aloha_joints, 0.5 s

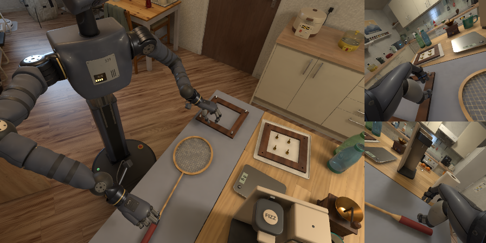R joints 99 33 -127 83 -131 15 -112, 687 -127 159, 21 18 -96, 88 40 26, 38, tips 15 20 124, 24 74 125, 6 73 125, -10 40 66, -22 39 60. L joints -18 44 -1 128 -9 -73 78, 444 413 94, 35 11 -93, -66 -68 -32, 24, tips 15 -27 124, 24 -67 125, 6 -66 125, -10 -41 66, -21 -39 60. Torso joints 835. Base. Camera 912 -212 967, -49 42 -76, 59 80 7
[-0.317, 0.771, -0.011, 2.228, -0.155, -1.274, 1.354, 0.25, 0.015, -0.027, 0.124, 0.024, -0.067, 0.125, 0.006, -0.066, 0.125, -0.010, -0.041, 0.066, -0.021, -0.039, 0.060, 1.734, 0.576, -2.215, 1.449, -2.292, 0.254, -1.948, 0.39, 0.015, 0.020, 0.124, 0.024, 0.074, 0.125, 0.006, 0.073, 0.125, -0.010, 0.040, 0.066, -0.022, 0.039, 0.060, 0.835, 0.000, 0.000, 0.000]

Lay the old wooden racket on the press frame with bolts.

[-0.323, 0.768, -0.012, 2.222, -0.160, -1.264, 1.358, 0.26, 0.015, -0.027, 0.124, 0.024, -0.067, 0.125, 0.007, -0.067, 0.125, -0.010, -0.041, 0.066, -0.021, -0.039, 0.060, 1.511, 0.502, -2.180, 1.179, -2.324, 0.147, -2.075, 0.40, 0.015, 0.021, 0.124, 0.024, 0.073, 0.125, 0.006, 0.073, 0.125, -0.010, 0.041, 0.066, -0.021, 0.039, 0.059, 0.838, 0.000, 0.000, 0.000]
